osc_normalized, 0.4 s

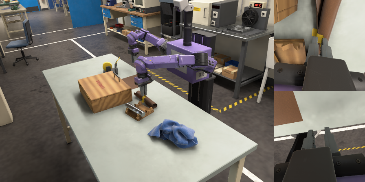R 365 -287 972, 0 1 -100, 4 -100 -1, 24. L 542 172 940, 0 0 -100, -100 -3 0, 10. Base. Camera 1118 1264 1644, -38 -79 -48, -88 47 -8

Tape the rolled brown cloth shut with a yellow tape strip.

[0.000, 0.000, 0.000, 0.000, 0.000, 0.000, 0.48, -0.017, -0.001, 0.000, 0.000, 0.000, 0.000, 0.24, 0.000, 0.000, 0.000]
